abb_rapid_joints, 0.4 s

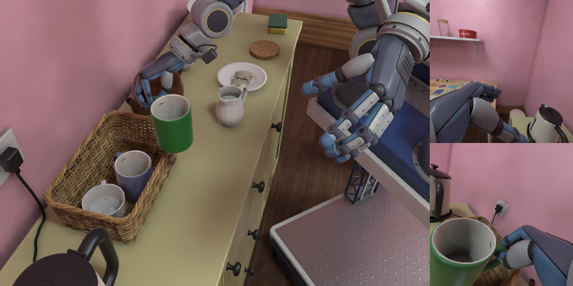R joints 55 26 44 122 -8 -9 13, 718 -226 203, 27 32 -91, 92 -35 15, 0, tips 11 41 100, 18 39 104, 4 50 103, -11 42 101. L joints 6 -15 6 124 -60 19 133, 648 164 451, 74 -31 -59, -41 -91 -5, 81, tips 13 10 103, 18 -89 104, 3 -89 105, -11 -90 102. Torso joints 517. Camera 922 430 762, -33 -63 -70, -88 47 0
T_ROB_R: MoveAbsJ [55.1,26.2,44.1,121.8,-7.9,-8.9,13.2], vmax, fine, tool0;
T_ROB_R: g_MoveTo 0.0;
T_ROB_R: Set_thumb [10.7,41.4,100.4];
T_ROB_R: Set_index [17.9,38.9,103.8];
T_ROB_R: Set_middle [3.9,50.3,102.7];
T_ROB_R: Set_ring [-10.6,41.9,101.1];
T_ROB_L: MoveAbsJ [6.2,-15.3,5.9,123.7,-60.2,18.9,132.9], vmax, fine, tool0;
T_ROB_L: g_MoveTo 80.6;
T_ROB_L: Set_thumb [12.6,10.3,103.3];
T_ROB_L: Set_index [17.8,-89.0,104.3];
T_ROB_L: Set_middle [3.4,-89.5,105.3];
T_ROB_L: Set_ring [-10.6,-90.1,102.1];
Set_torso [517.1];

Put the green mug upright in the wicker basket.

T_ROB_R: MoveAbsJ [71.8,54.9,69.9,102.2,-27.2,16.7,-3.7], vmax, fine, tool0;
T_ROB_R: Set_thumb [22.4,65.4,85.4];
T_ROB_R: Set_index [14.8,17.6,90.2];
T_ROB_R: Set_middle [3.7,43.5,99.5];
T_ROB_R: Set_ring [-9.7,37.5,98.7];
